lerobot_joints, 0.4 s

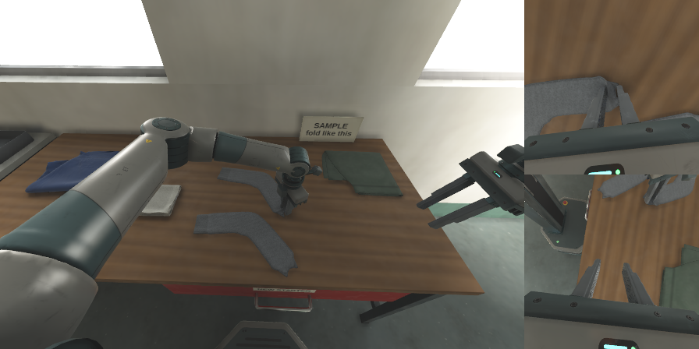R joints 94 89 -91 120 -67 80 -60, 419 -417 1020, 0 42 -91, 100 0 0, 46. L joints 82 4 -105 89 -101 75 27, 563 -76 814, 6 3 -100, -87 -49 -6, 23. Torso joints 722. Base. Head 2 46. Camera 135 0 1448, 69 3 -72, 4 -100 0
{"right_j1.pos": 94.4, "right_j2.pos": 88.9, "right_j3.pos": -91.1, "right_j4.pos": 119.8, "right_j5.pos": -67.0, "right_j6.pos": 80.1, "right_j7.pos": -60.3, "right_grip.pos": 36, "left_j1.pos": 82.2, "left_j2.pos": 4.2, "left_j3.pos": -105.3, "left_j4.pos": 88.9, "left_j5.pos": -101.5, "left_j6.pos": 75.4, "left_j7.pos": 26.8, "left_grip.pos": 18, "t1.pos": 722.1, "forward.pos": 0.0, "left.pos": 0.0, "turn_left.pos": 0.0, "pan.pos": 2.0, "tilt.pos": 46.0}

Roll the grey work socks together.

{"right_j1.pos": 94.4, "right_j2.pos": 88.9, "right_j3.pos": -91.1, "right_j4.pos": 119.7, "right_j5.pos": -66.9, "right_j6.pos": 80.1, "right_j7.pos": -60.3, "right_grip.pos": 36, "left_j1.pos": 82.1, "left_j2.pos": 3.9, "left_j3.pos": -105.6, "left_j4.pos": 88.4, "left_j5.pos": -101.6, "left_j6.pos": 75.6, "left_j7.pos": 26.8, "left_grip.pos": 6, "t1.pos": 722.0, "forward.pos": 0.0, "left.pos": 0.2, "turn_left.pos": 0.0, "pan.pos": 2.2, "tilt.pos": 46.0}
